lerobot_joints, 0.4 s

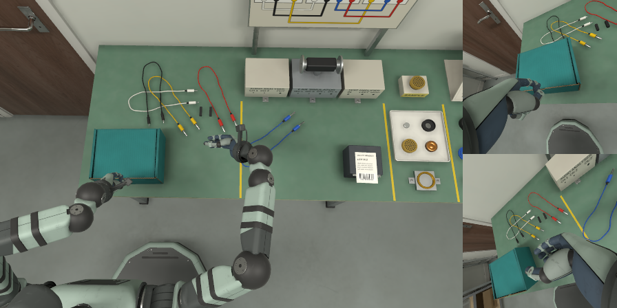R joints 156 48 7 82 -3 -58 55, 551 -313 261, 9 97 -21, 56 -23 -80, 27, tips 13 20 104, 17 59 105, 4 60 105, -11 60 102. L joints 152 0 65 102 59 -39 53, 404 -44 214, -19 -36 -91, -75 -55 37, 0, tips 28 -65 79, 25 -93 102, 5 -34 54, -8 -32 49. Torso joints 670. Base. Camera 229 -389 1260, 27 1 -96, 1 -100 0
{"right_j1.pos": 155.7, "right_j2.pos": 48.5, "right_j3.pos": 6.6, "right_j4.pos": 81.7, "right_j5.pos": -3.3, "right_j6.pos": -57.7, "right_j7.pos": 55.4, "right_grip.pos": 34, "right_thumb_x.pos": 12.5, "right_thumb_y.pos": 19.6, "right_thumb_z.pos": 104.3, "right_index_x.pos": 17.3, "right_index_y.pos": 59.1, "right_index_z.pos": 105.3, "right_middle_x.pos": 3.5, "right_middle_y.pos": 59.8, "right_middle_z.pos": 104.9, "right_ring_x.pos": -10.6, "right_ring_y.pos": 60.2, "right_ring_z.pos": 102.1, "left_j1.pos": 152.4, "left_j2.pos": 0.1, "left_j3.pos": 65.2, "left_j4.pos": 101.9, "left_j5.pos": 59.0, "left_j6.pos": -39.2, "left_j7.pos": 52.7, "left_grip.pos": 0, "left_thumb_x.pos": 27.6, "left_thumb_y.pos": -65.5, "left_thumb_z.pos": 79.4, "left_index_x.pos": 24.6, "left_index_y.pos": -93.0, "left_index_z.pos": 101.8, "left_middle_x.pos": 4.5, "left_middle_y.pos": -34.1, "left_middle_z.pos": 54.2, "left_ring_x.pos": -8.0, "left_ring_y.pos": -31.7, "left_ring_z.pos": 49.4, "t1.pos": 669.9, "forward.pos": 0.0, "left.pos": 0.0, "turn_left.pos": 0.0}

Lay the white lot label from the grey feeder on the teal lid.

{"right_j1.pos": 156.5, "right_j2.pos": 49.6, "right_j3.pos": 6.1, "right_j4.pos": 81.4, "right_j5.pos": 4.1, "right_j6.pos": -58.3, "right_j7.pos": 67.0, "right_grip.pos": 34, "right_thumb_x.pos": 12.7, "right_thumb_y.pos": 19.3, "right_thumb_z.pos": 104.4, "right_index_x.pos": 17.3, "right_index_y.pos": 59.3, "right_index_z.pos": 105.3, "right_middle_x.pos": 3.6, "right_middle_y.pos": 60.0, "right_middle_z.pos": 105.0, "right_ring_x.pos": -10.6, "right_ring_y.pos": 59.7, "right_ring_z.pos": 102.1, "left_j1.pos": 152.4, "left_j2.pos": 0.1, "left_j3.pos": 65.2, "left_j4.pos": 101.9, "left_j5.pos": 59.0, "left_j6.pos": -39.2, "left_j7.pos": 52.7, "left_grip.pos": 0, "left_thumb_x.pos": 27.6, "left_thumb_y.pos": -66.0, "left_thumb_z.pos": 79.2, "left_index_x.pos": 24.7, "left_index_y.pos": -93.5, "left_index_z.pos": 101.6, "left_middle_x.pos": 4.4, "left_middle_y.pos": -33.5, "left_middle_z.pos": 54.4, "left_ring_x.pos": -7.9, "left_ring_y.pos": -31.7, "left_ring_z.pos": 49.3, "t1.pos": 669.9, "forward.pos": 0.0, "left.pos": 0.0, "turn_left.pos": 0.0}
